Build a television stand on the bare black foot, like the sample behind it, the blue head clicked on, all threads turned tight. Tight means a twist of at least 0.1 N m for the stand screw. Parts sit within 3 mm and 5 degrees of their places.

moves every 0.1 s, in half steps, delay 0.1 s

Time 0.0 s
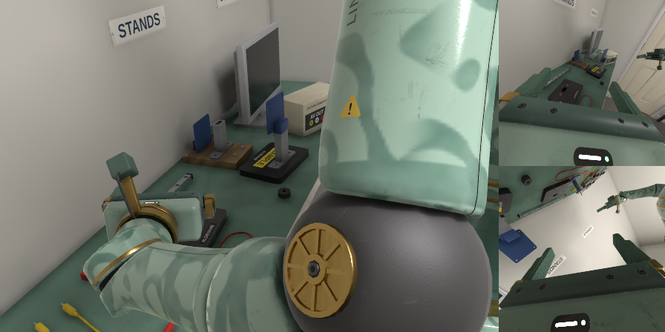C529 R560584478415510449545465418110e639534458 L461578384498512599600502502110e510538287

hold
R497492507504500500500
R494480516510502496500
R488464529519502493500
R484450541527500490500
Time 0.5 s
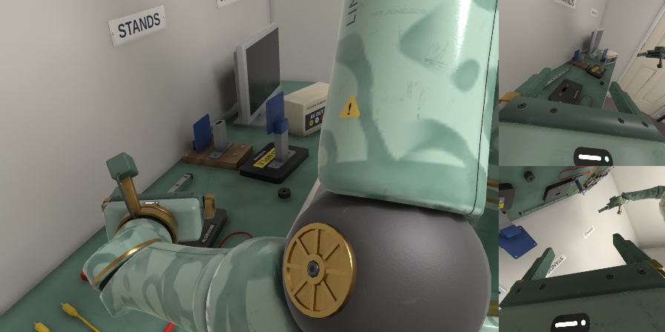C529 R559581480415514450544468416110e640533459 L461578384498512599600502502110e510538287

R479442549529496489500
R476440548529494489500
R481450541525494491500
R488464529517494494500
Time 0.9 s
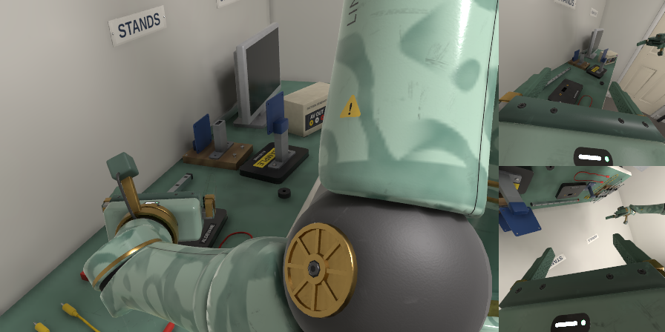C529 R554569490418531452545483412110e644526465 L461578384498512599600502502110e510538287

R494480516510496496500
R499490506504498500500
hold
hold
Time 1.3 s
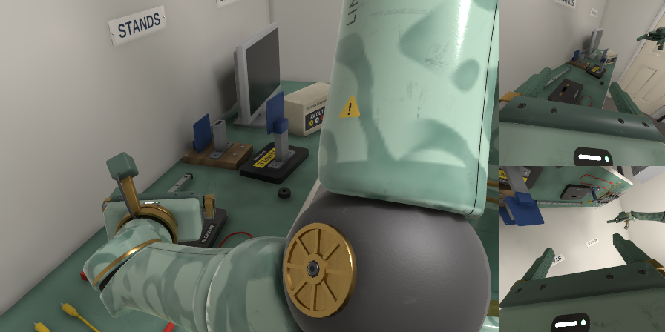C529 R553565493420536452547487412110e643522468 L461578384498512599600502502110e510538287

hold
B500499502
B500496508
B500492517
R501500502 B500489525
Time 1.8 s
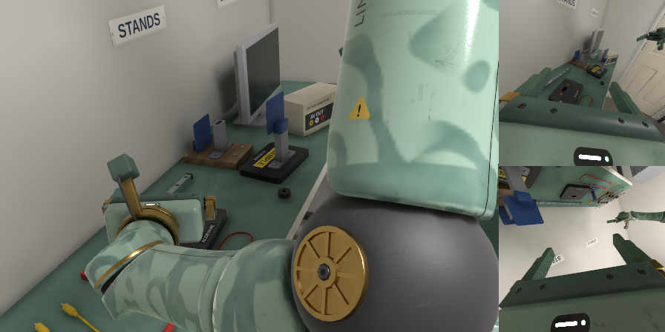C529 R552565493421536451548487413110e643522469 L461578383496512599600502504110e511538287

B501485533
B501481541
B501478549
B502475556
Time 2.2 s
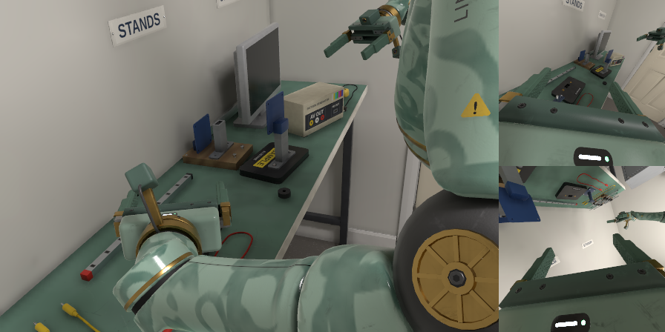C529 R543565495426536443557487419110e637522480 L465578376486512598599502514110e523538286

B502472561
B502469567
B503467571
B503465576
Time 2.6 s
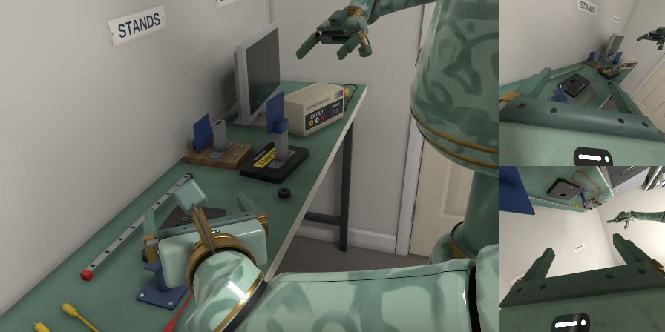C529 R530565497436536432569487429110e624522498 L473578367470512595595502530110e547538287

B503463580
B503463581
B504462584
B504462584
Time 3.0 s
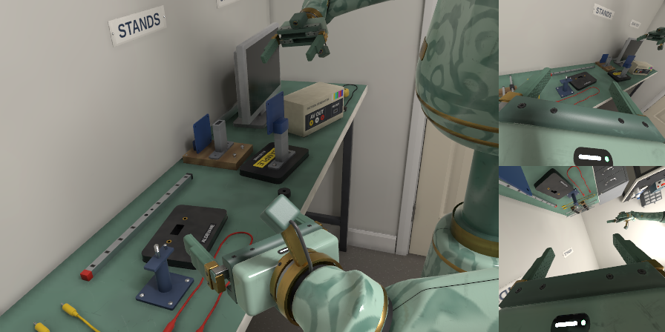C529 R509565495456536417585487450110e602522519 L488578354446512584584502554110e576538295

B504461584
B503462583
B503463582
B503464579
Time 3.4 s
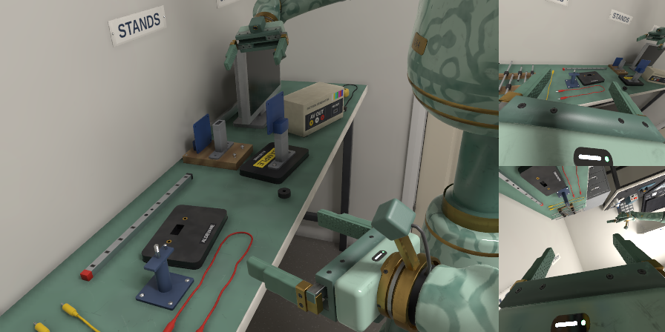C529 R490565488478536409595487472110e574522534 L504578346427512568568502573110e604538311

B503466574
B503468570
B502470566
B502472561
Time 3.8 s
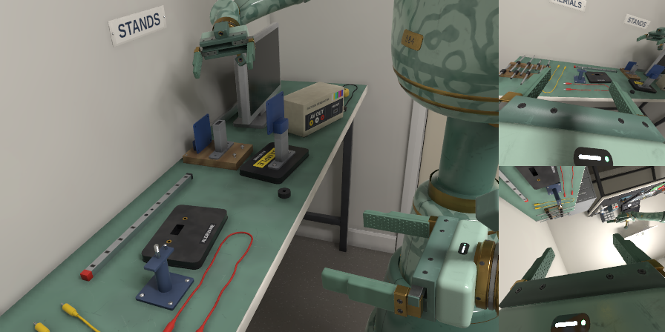C529 R475565478499536407599487494110e547522541 L520578343414512550551502586110e626538331

B502476553
B501479546
B501482539
B501485532
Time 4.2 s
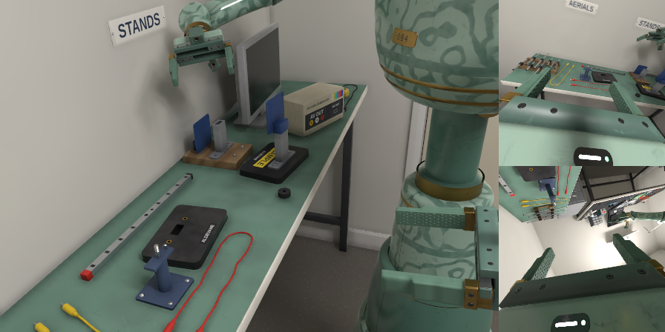C529 R466565469513536407599487509110e526522542 L531578342408512536537502593110e638538348

B500489523
B500493515
hold
hold
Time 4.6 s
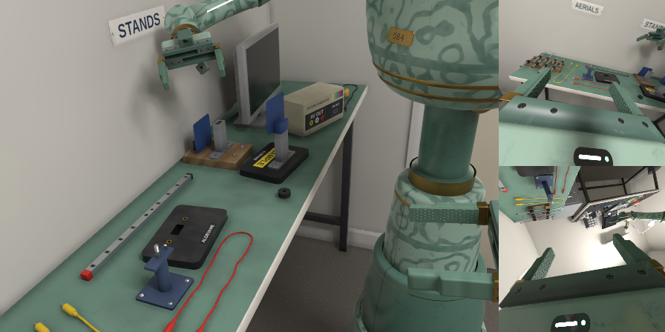C529 R463565466518536408598487515110e517522542 L535578343406512531531502595110e643538356

hold
hold
hold
hold
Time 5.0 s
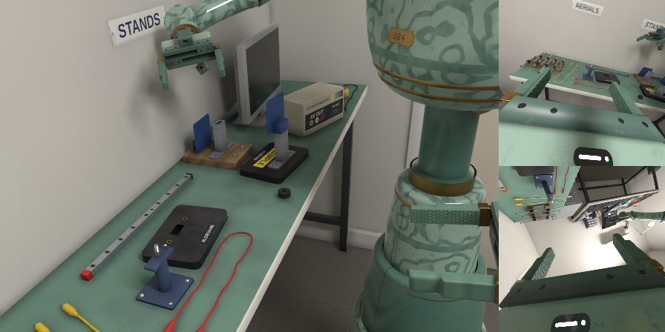C529 R463565465519536408598487515110e516522542 L535578342406512531531502595110e643538357

hold
Re499504503 Le503504498
R500498500 L500498500
Re501510509 Le510510496
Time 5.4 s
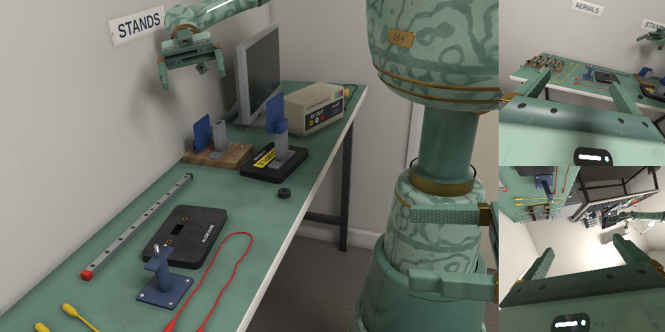C529 R463565465519536408598487515110e516523542 L535578342406512531531502595110e643538356

Re502514511 Le511514495
R502498499e500518512 Le513516494
Re500516512 Le513516494
Re500518512 L502498499e513518491
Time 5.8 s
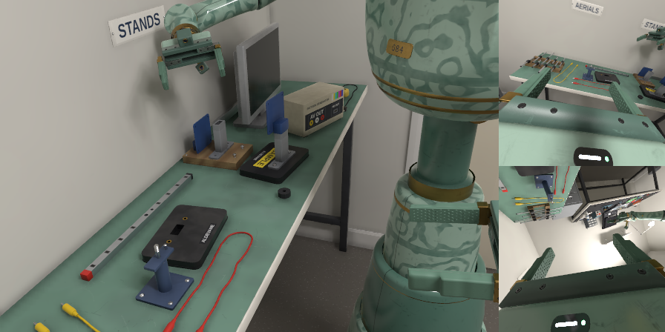C529 R463565465519536408598487515110e516525544 L535578343406512531531502595110e645540355

Re500522514 Le515520490
Re500524514 L500498500e515522490
Re500524514 Le514522489
Re499524513 Le513522487
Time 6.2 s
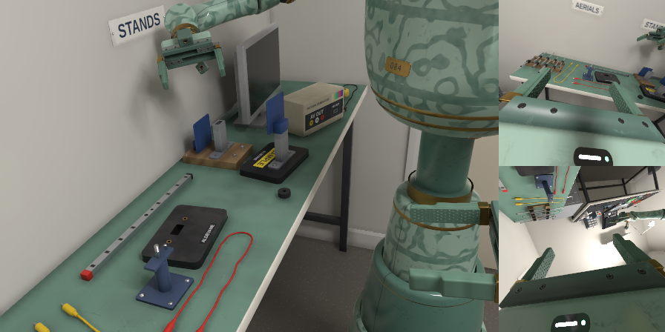C529 R463565465518536408598487515110e516530547 L535578342406512531531502595110e649545353

Re497524514 Le513522487
R502498499e497524514 Le513522487
Re497524514 Le513522487
Re498524511 Le512522485
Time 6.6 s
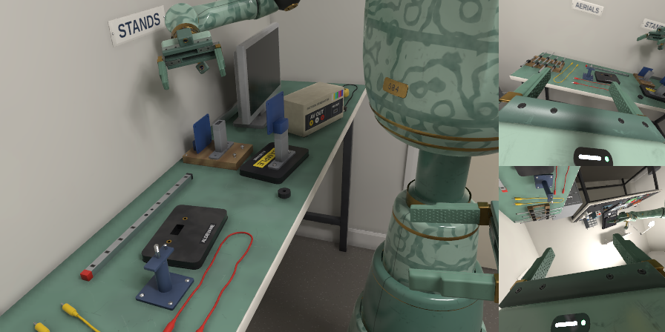C529 R463565465519536408598487515110e516535550 L535578342406512531531502595110e652549351

Re498526511 Le510520486
Re496524509 Le510520486
Re496524509 L501500497e509520487
Re496524509 Le509518487
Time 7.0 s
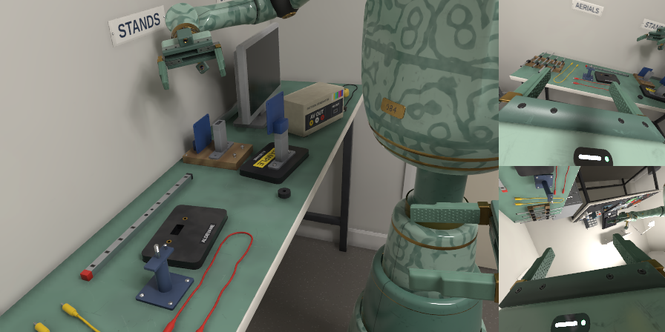C529 R463565465518536409598487515110e515540552 L535578342406512531531502595110e654553347

Re495522508 Le509518487
R500500500e495522508 Le509518487
Re495520508 Le507516488
R502500499e496516505 L500500500e505514490
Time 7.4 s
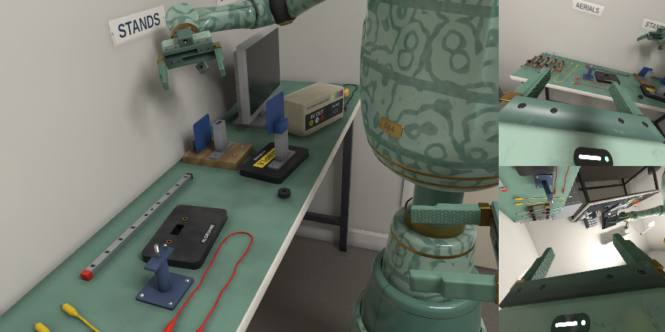C529 R463565465518536408598487515110e514545554 L535578342406512531531502595110e656557344

R502500499e498514504 Le503510493
Re497512502 Le502508496
hold
Re498506501 L498502501e502506499
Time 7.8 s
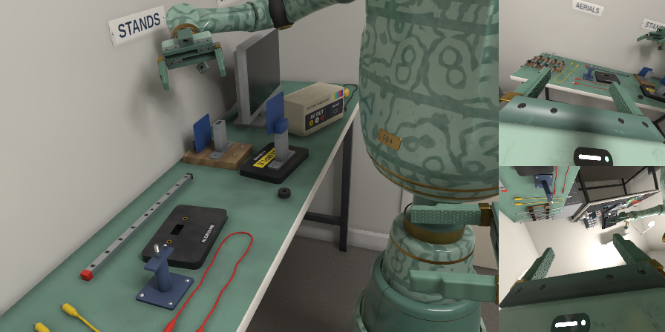C529 R463565465518536408598487515110e514548555 L535578342406512531531502595110e657559343

hold
hold
R500500500
hold
hold
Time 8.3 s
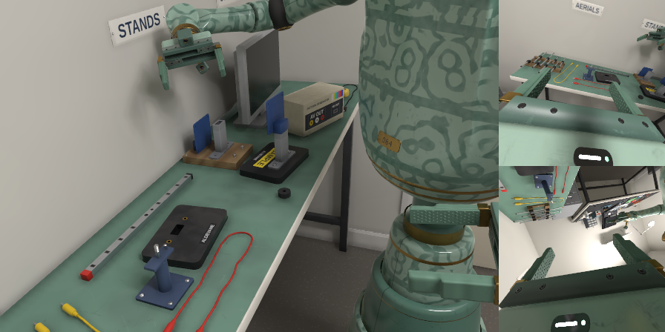C529 R463565465519536408598487515110e514548555 L535578342406512531531502595110e657560342

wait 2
R498496497497502499500
R494490490493506500500e498496501
R490486485491508501500e498490504
R487480480488512500500e498490504
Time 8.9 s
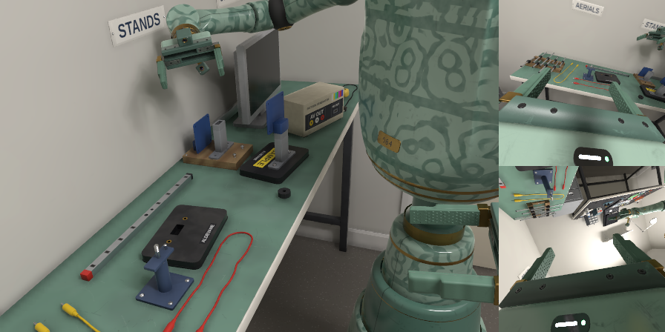C529 R462564464516533407598488513110e514548555 L535578342406512531531502595110e656560342

R480476477485516498500e500490504
R475472476483522496500e500488504
R470470476482526495500e502486506
R464470478480530491500e499484506
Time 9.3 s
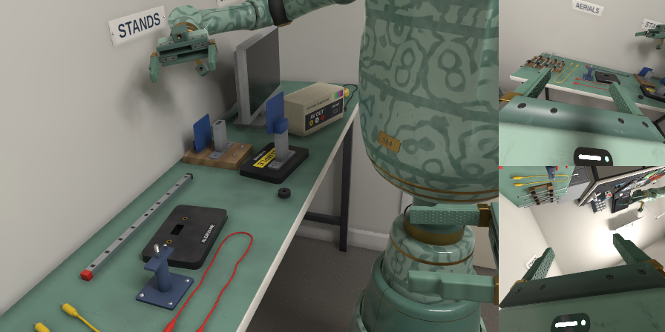C529 R458559459504522403599487501110e513546556 L535578342406512531531502595110e656560342

R457472485480536487500e500482507
R450478492482542483500e503482508
R443488501484546479500e503480508
R439502513487550475500e504478510
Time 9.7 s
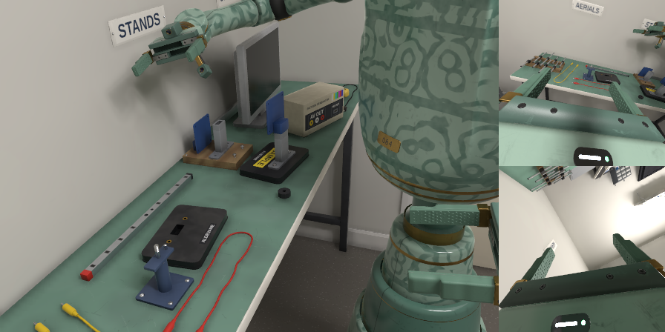C529 R448554456479510403594475477110e513542558 L535578342406512531531502595110e656560342

R438520525491554470500e503480508
R441538538497556466500e503478508
R450554551502558463500e504474510
R460570564507560460500e503474508
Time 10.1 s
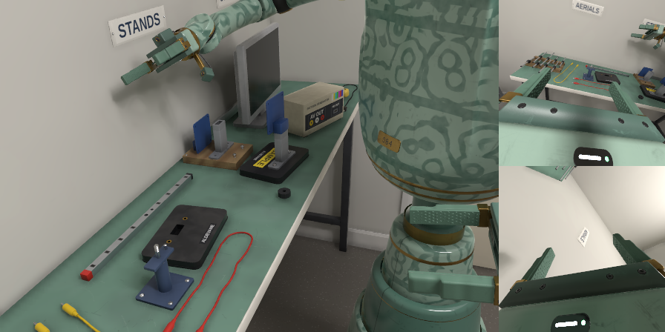C529 R435559462446515417570454446110e514538559 L535578342406512531531502595110e656560342

R475586576514558458500e505478508
R494598587521556455500
R516602592526552455500
R534598597529548456500
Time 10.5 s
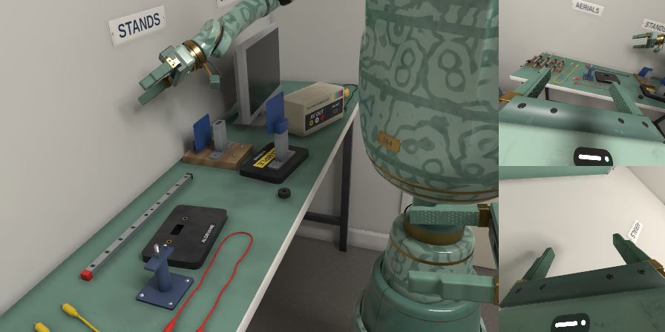C529 R431575475427539443532446422110e515533561 L535578342406512531531502595110e656560342

R548592597531544456500
R559582593533538460500
R566570588535532461500
R569556582532528465500
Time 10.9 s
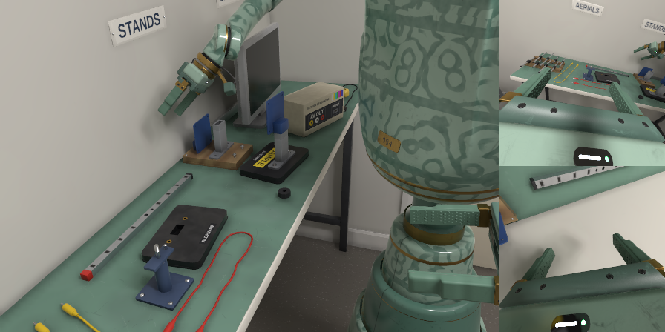C529 R442596498433573483486465407110e516528562 L535578342406512531531502595110e656560342

R571544573529522467500
R564532563527518471500
R554522551523514476500
R541516538517510482500
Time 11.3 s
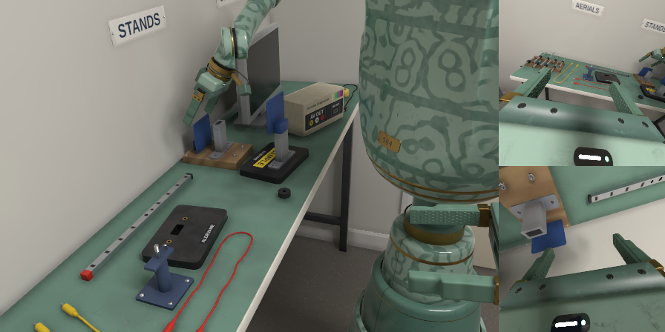C529 R454604511449586506468487406110e517525563 L535578342406512531531502595110e656560342

R529510527511506488500
R517506515507502493500
hold
R503500501
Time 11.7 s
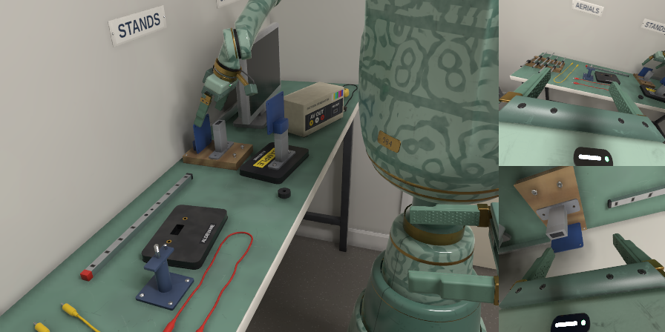C529 R461607518458589517463500407110e518524564 L535578342406512531531502595110e656560342

hold
hold
R508504509
R518508521500502500460
R528512532500502500460
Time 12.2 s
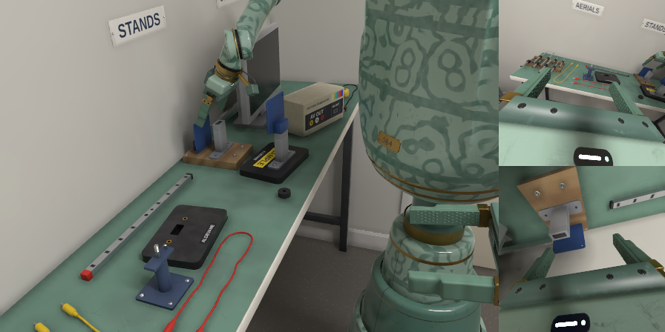C529 R462608519458589517463500407110e518523564 L535578342406512531531502595110e656560342

R534514538499500498460e518460510
R528512532499500498485
R520508523500500500500
R512504511
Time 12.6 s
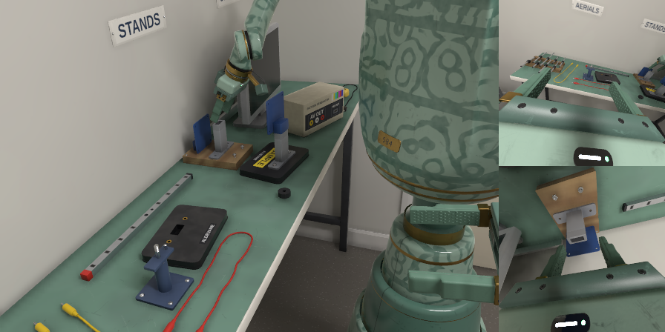C529 R468610526458589517462500408063e521516565 L535578342406512531531502595110e656560342

R505502504
R501500502
hold
R498502501
R497514502
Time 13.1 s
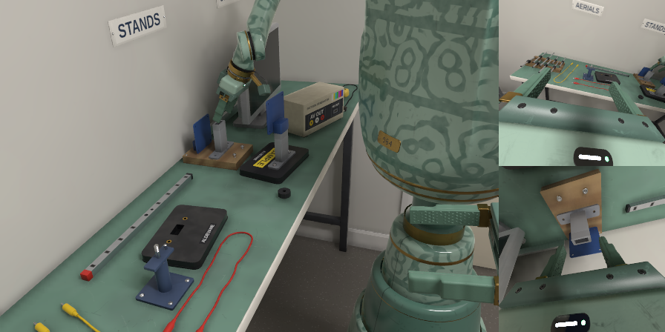C529 R469611527458589517462500407063e521515565 L535578342406512531531502595110e656560342

R495530503
R492546505500498500500
R485556507
R482556509
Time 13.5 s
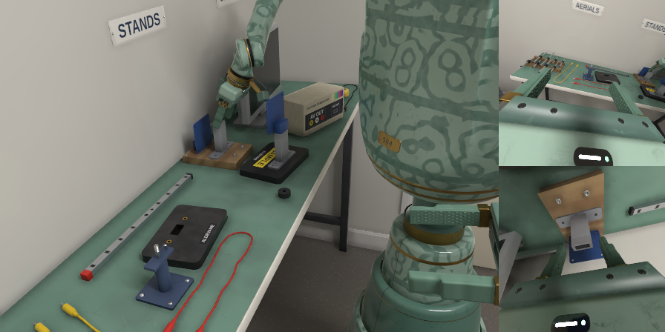C529 R468617528458589517463500407063e520520565 L535578342406512531531502595110e656560342

R480552510
R481540507
R486528504
R492514503
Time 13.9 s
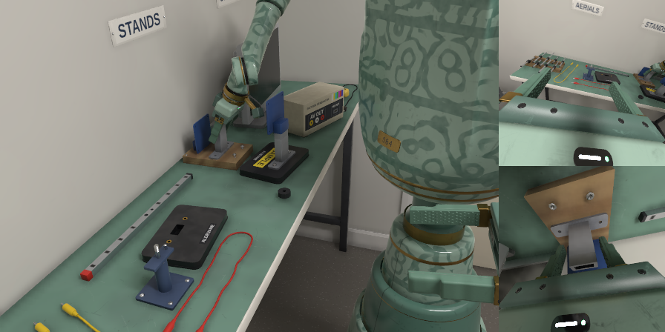C529 R465627529458589517463500407063e518529563 L535578342406512531531502595110e656560342

hold
hold
R502500499500500500460
R500500500500500500460
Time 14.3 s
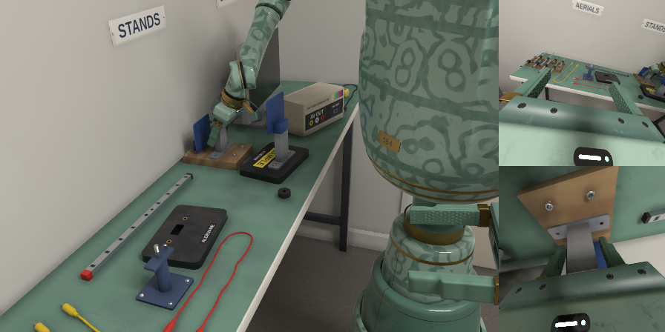C529 R463630530458589517463500407063e518531563 L535578342406512531531502595110e656560342

R500500500500500500460
R500500500500500500490
R500500500500500500490
R500500500500500500490
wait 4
R500488500
R500476500
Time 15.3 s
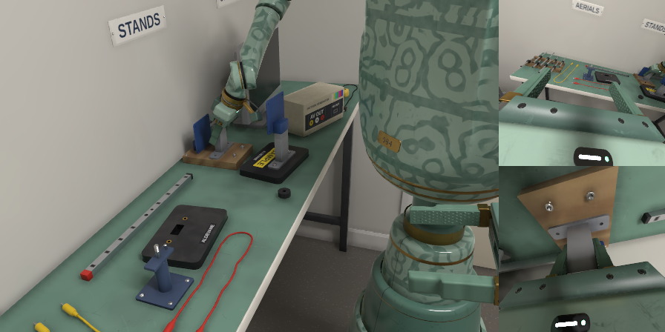C529 R463630530458589517463500407040e518531563 L535578342406512531531502595110e656560342

R500470500
R500468500
R500470493
R499474487
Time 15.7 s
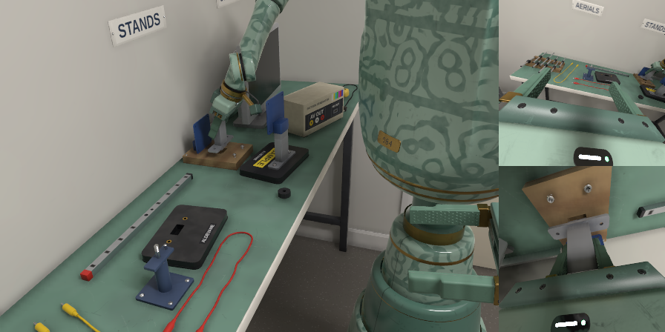C529 R463624530458589517463500407040e518527564 L535578342406512531531502595110e656560342

R496476464499498498500
R494474442
R492476420498498501500
R489478405498496501500
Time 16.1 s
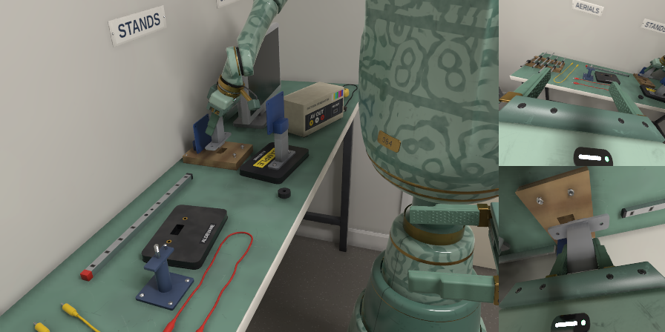C529 R462618520459590516464500407040e518528563 L535578342406512531531502595110e656560342

R489482398
R490486395500496500500
R489490393
R488494396499496503500
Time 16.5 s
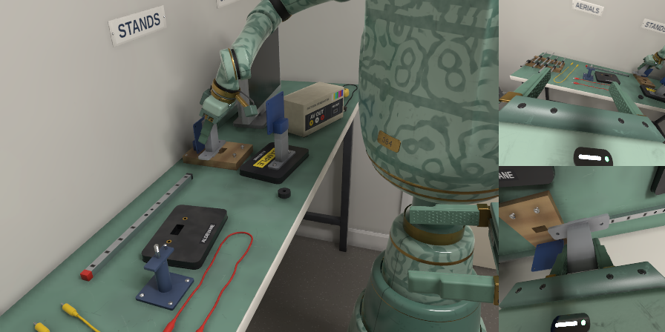C529 R460615499458590515467500406040e512543556 L535578342406512531531502595110e656560342

R488500396499496503500
R489504398500496500500
R488504396500496500500
R490506395500496500500
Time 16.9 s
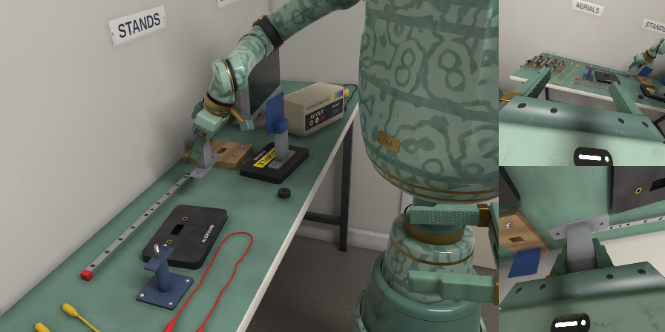C529 R458615479457589514469500405040e504559540 L535578342406512531531502595110e656560342

R490508395500496500500
R491508397500496500500 L503498501
R493508404498496501500
R494508413498496501500
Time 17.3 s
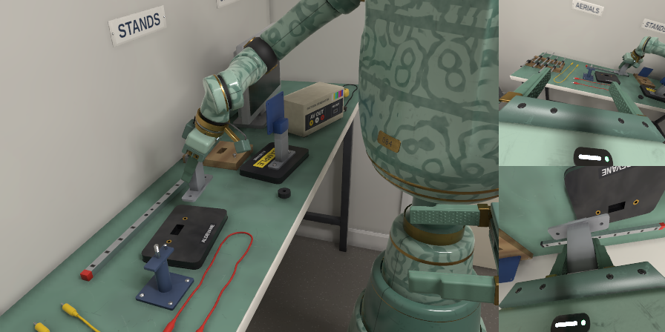C529 R455617457457589513471501404040e498568520 L535578342406512531531502595110e657560342

R497506436
R498504456
R500502478
hold
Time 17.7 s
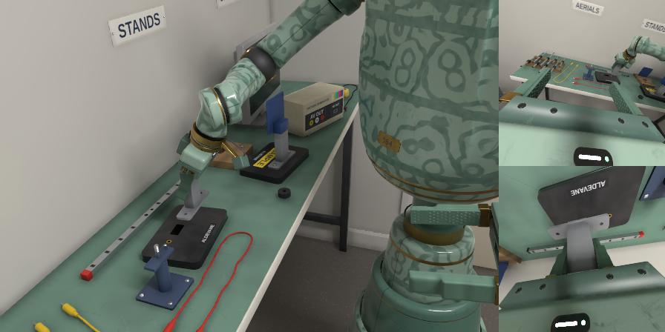C529 R455619441457589512473500404040e496571506 L535578342406512531531502595110e657560342

hold
hold
L500500500
R497500499
R484508494501498502500
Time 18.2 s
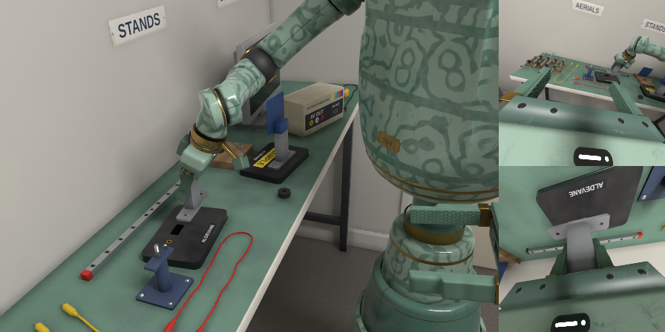C529 R455619441457589512473500404040e496571505 L535578342406512531531502595110e657560342

R471516488
R463520483500498500500
R462522482
R471522485
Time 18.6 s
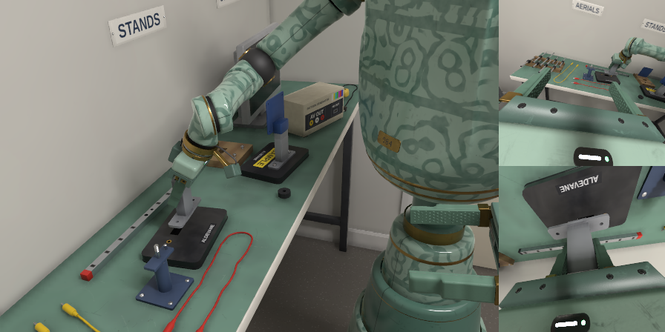C529 R449622439456589512474500403040e495571502 L535578342406512531531502595110e657560342

R485522491
R493522497
R499520498
R503518501
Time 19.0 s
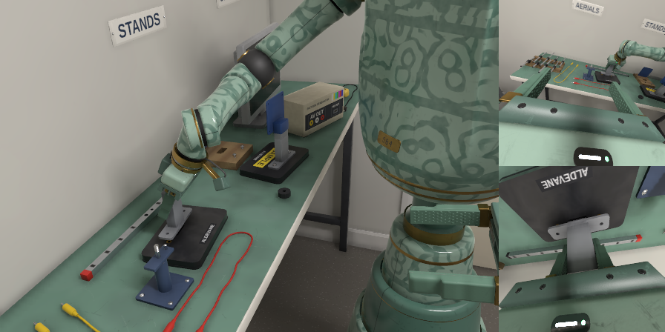C529 R445627437456589512474500403040e495571498 L535578342406512531531502595110e657560342

R501518502
R500510500
hold
hold
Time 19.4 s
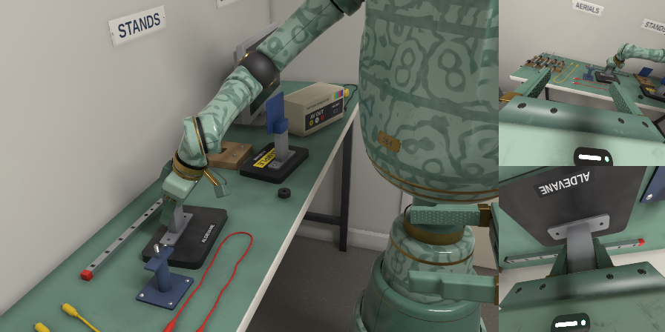C529 R445630437456589512474500403040e495571497 L535578342406512531531502595110e657560342

R500502500500500500522
hold
hold
hold
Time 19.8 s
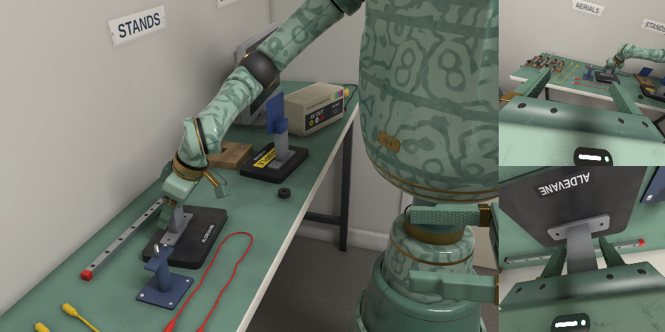C529 R445631437456589512474500403062e495571497 L535578342406512531531502595110e657560342

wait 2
R511480498
R520460494
R526444493
R531438492
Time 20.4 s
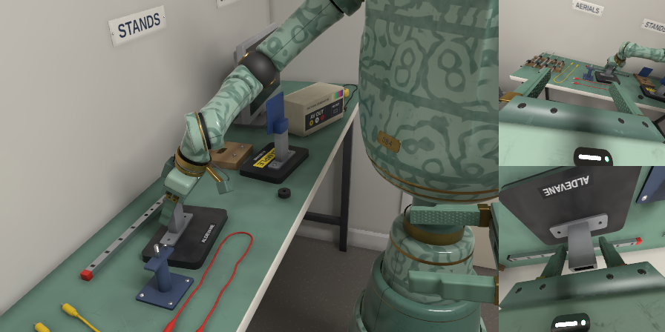C529 R447627436456589512474500403062e495571498 L535578342406512531531502595110e657560342

R530442495499504498500
R526450500498508497500
R521462515497510495500
R517472530496512493460
